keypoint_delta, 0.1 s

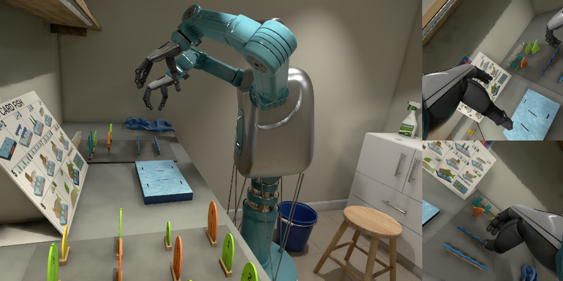R -214 194 1101, -4 100 -1, -98 -4 -21, 19, tips 15 29 124, 24 63 125, 7 64 125. L -155 81 847, 0 100 0, 100 0 -1, 96, tips 15 12 123, 21 -106 124, 4 -106 125. Base. Camera 399, 3 28 96, 100 -9 0

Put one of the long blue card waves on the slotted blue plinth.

R471548507503501502494500497t500499500i500503500m500502500 L500500500500500500500500500
